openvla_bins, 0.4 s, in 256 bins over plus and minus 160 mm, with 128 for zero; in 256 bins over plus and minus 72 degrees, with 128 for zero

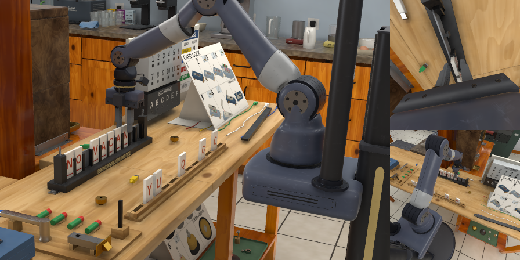R -220 -8 1810, -4 96 28, 92 14 -35, 26. Base. Camera 1389, 5 -96 -28

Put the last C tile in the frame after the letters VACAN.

132 109 123 128 128 128 60 128 128 128
